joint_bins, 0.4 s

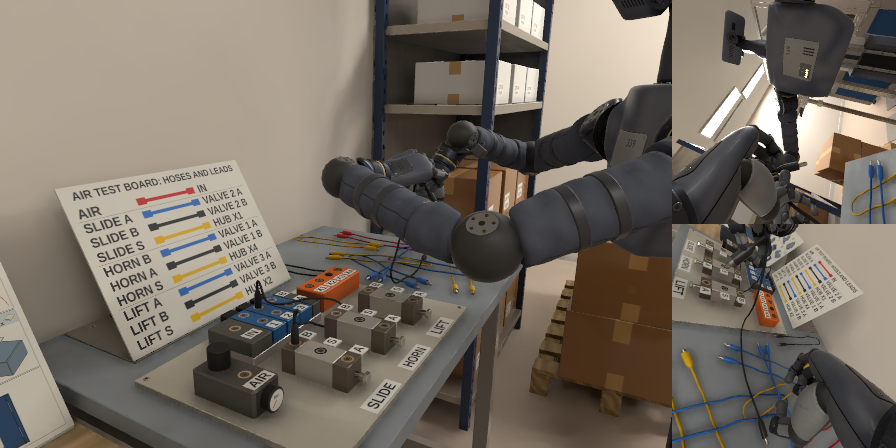R joints 40 66 -37 128 65 -70 22, 461 -232 959, 0 1 -100, 87 50 0, 14, tips 17 26 106, 17 68 107, 6 43 74, -10 40 66, -21 40 59. L joints 66 14 -60 68 146 -94 -115, 448 -64 1058, -33 -78 -53, 80 7 -60, 1, tips 17 -35 107, 19 -56 109, 7 -45 63, -10 -43 56, -22 -42 51. Torso joints 676. Base. Camera 448 938 1251, 18 -95 -25, -98 -19 0

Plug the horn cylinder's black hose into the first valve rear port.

110 137 128 138 85 121 194 39 128 128 128 128 128 128 128 128 128 128 128 128 128 128 128 128 128 128 128 128 128 128 0 128 128 128 128 128 128 128 128 128 128 128 128 128 128 128 128 128 128 128
